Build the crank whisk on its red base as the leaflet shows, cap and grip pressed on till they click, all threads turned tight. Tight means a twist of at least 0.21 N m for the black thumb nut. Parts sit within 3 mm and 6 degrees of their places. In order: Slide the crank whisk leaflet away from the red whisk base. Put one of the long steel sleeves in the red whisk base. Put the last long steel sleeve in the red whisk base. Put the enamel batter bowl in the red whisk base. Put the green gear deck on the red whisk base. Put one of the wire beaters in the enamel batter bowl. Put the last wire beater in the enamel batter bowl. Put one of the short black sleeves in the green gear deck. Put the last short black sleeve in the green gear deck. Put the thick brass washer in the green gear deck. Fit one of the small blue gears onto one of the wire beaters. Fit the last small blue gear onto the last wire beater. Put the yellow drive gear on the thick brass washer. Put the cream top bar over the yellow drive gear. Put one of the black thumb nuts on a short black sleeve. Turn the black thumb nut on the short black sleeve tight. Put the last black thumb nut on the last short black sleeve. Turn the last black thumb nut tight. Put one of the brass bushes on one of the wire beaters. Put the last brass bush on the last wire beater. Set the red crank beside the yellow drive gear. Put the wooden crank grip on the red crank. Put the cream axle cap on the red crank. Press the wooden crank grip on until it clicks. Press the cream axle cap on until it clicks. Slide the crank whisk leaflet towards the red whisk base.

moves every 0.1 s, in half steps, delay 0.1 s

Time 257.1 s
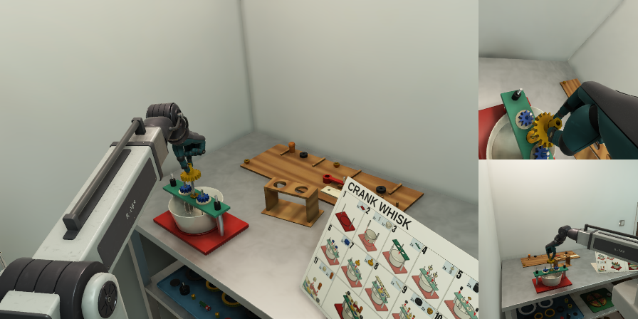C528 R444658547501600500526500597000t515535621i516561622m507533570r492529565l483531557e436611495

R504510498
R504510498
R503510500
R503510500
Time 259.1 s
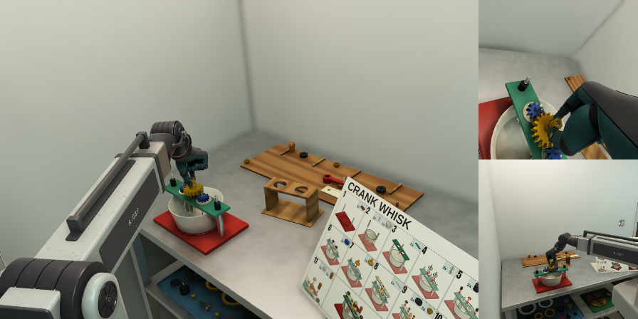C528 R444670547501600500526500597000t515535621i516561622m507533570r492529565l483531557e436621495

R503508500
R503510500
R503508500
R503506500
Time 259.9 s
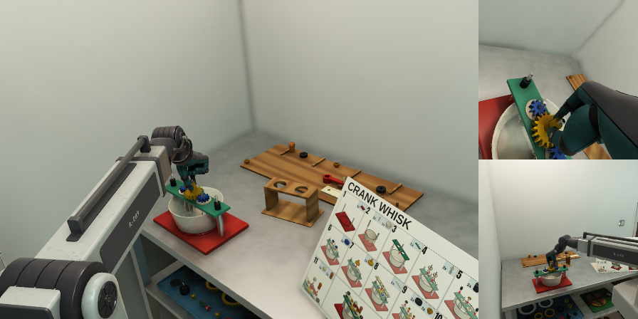C528 R444673547501600500526500597000t515535621i516561622m507533570r492529565l483531557e436623495

R503500500
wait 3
Rt503512496i502488497
Rt501505499i501495499r500500499
Rt500499500i500500499r500500499
Ri500501500r499500500
Rt500499500r499500500
Ri500501500r500500499
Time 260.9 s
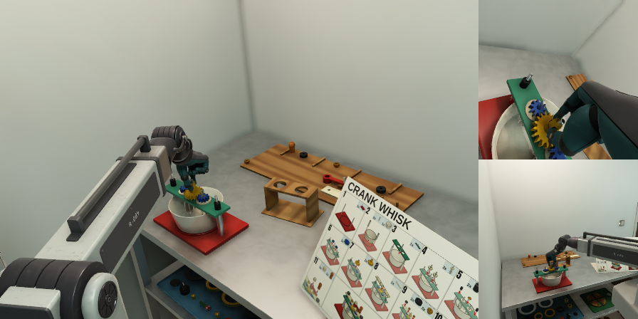C528 R444673547501600500526500597000t515533622i516562622m507533570r492529565l483531557e436623495

Rt500498500i500502500r500500499
Rt500497499i500503500
Ri500502500
R503490500t500496500i499502501m500500503r500500503l500500502
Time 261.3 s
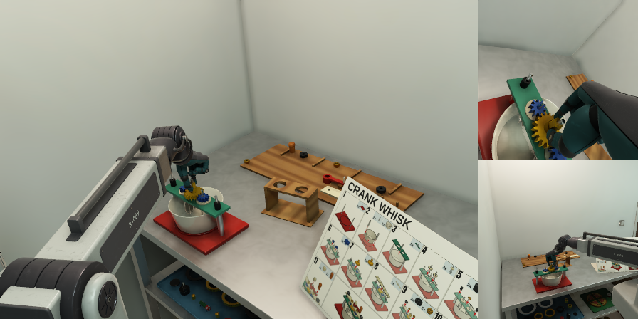C528 R444673547501600500526500597003t515531621i516564622m507533570r492529565l483531557e436623495

R501476498i499502501m499501510l499500509
R501466498m500501507r499501509l500500506
R503466500i500501500m499502510l500501509
R503476500i500501500m500502506l500501506
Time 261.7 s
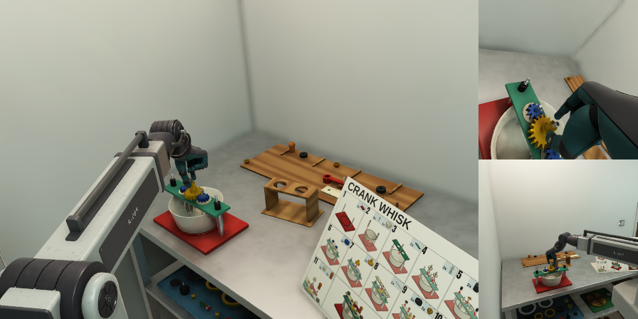C528 R444668547501600500526500597007t515528622i515567623m507534578r492529571l482531563e436620494

Rm500503505r500501503l500501506
R504498498m500501503r500501503
Rm500501504
Rl500501502
Rt501497501i500504500
Rt500488502i499514500
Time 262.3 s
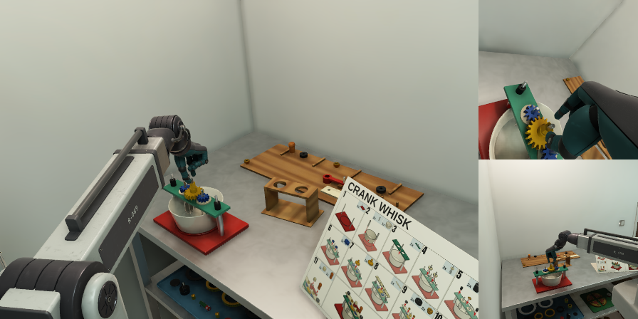C528 R444666547501600500526500597009t515528622i515567623m507536586r491531578l482532569e436617494

Rt500476502i500526498
Rt500468500i500530496
Rt500473498i501524495
Ri501513497
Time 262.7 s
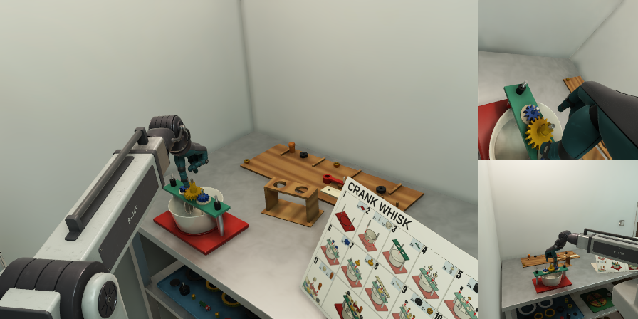C528 R444666547501600500526500597042t515507624i515591622m507536587r491531578l482532570e436617494

hold
hold
R524500496t500502500i500499500
R548498492500504500500t500505500i499496501
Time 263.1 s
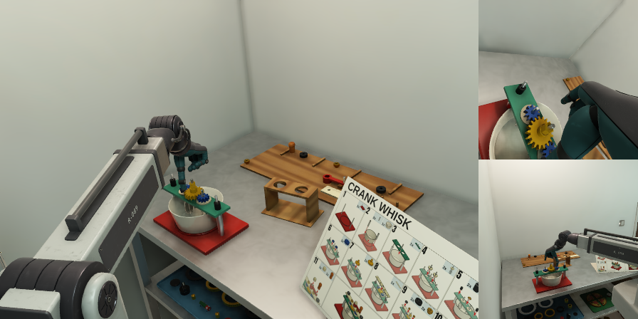C528 R444666547501600500526500597064t515491622i516603619m507536587r491531578l482532570e436617494

R573498487502510501500t500509500i499493502
R591500484502512501500t500510500i499491502
R604502484500512500500t500510498i500491502
R609502486498514499500t500511492i500490496
